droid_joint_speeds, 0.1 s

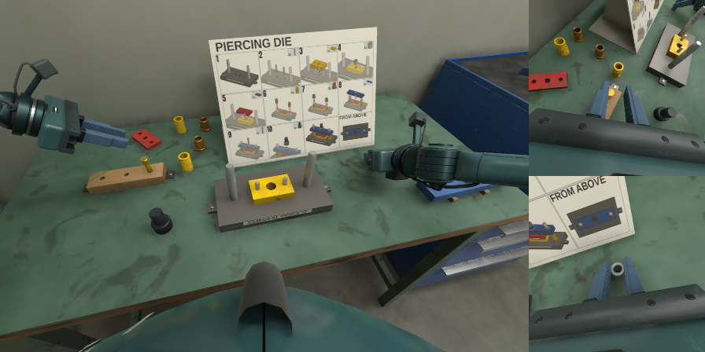R joints 90 60 -118 106 -158 36 83, 576 -286 877, 78 9 -62, 12 -99 0, 21. L joints 28 46 0 98 -93 88 -42, 508 300 991, 39 -66 -64, -86 -50 0, 24. Torso joints 376. Base. Head 0 47. Camera 109 0 1303, 68 0 -73, 0 -100 0

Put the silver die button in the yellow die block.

[0.02, 0.00, -0.01, 0.00, 0.02, -0.04, -0.05, 1.00, 0.00, 0.00, 0.00, 0.00, 0.00, 0.00, 0.00, 0.78, 0.000, 0.000, 0.000, 0.00, 0.00, 0.00]
